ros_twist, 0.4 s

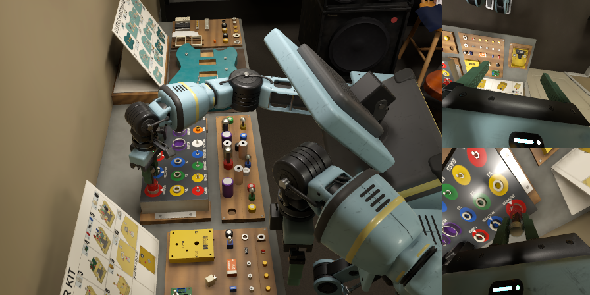R 669 -126 118, 1 0 -100, 34 94 0, 28. L 313 296 361, 0 0 -100, 0 100 0, 110. Base. Camera 404 811 1081, 5 -74 -67, -100 -5 -2

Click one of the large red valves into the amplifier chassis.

right_twist: {linear: {x: 0.000, y: -0.001, z: 0.031}, angular: {x: 0.01, y: -0.01, z: 0.00}}
right_gripper: {position: 0.043}
left_twist: {linear: {x: 0.000, y: 0.000, z: 0.000}, angular: {x: 0.00, y: 0.00, z: 0.00}}
left_gripper: {position: 0.110}
cmd_vel: {linear: {x: 0.000, y: 0.000}, angular: {z: 0.000}}
